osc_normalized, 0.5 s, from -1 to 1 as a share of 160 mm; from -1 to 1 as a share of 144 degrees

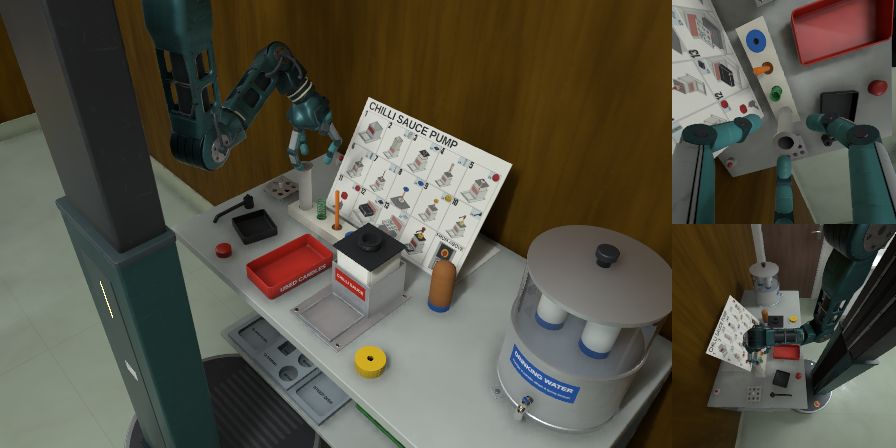R 360 24 199, 1 -1 -100, -64 77 -1, 58, tips 0 -38 152, 32 19 153, -32 19 152. Base. Camera -382 -836 907, 54 56 -62, 72 -69 1

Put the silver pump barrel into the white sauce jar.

[0.053, 0.182, 0.008, 0.002, 0.002, 0.025, 0.22, 0.000, 0.000, 0.000, 0.000, 0.000, 0.000, 0.000, 0.000, 0.000, 0.000, 0.000, 0.000]
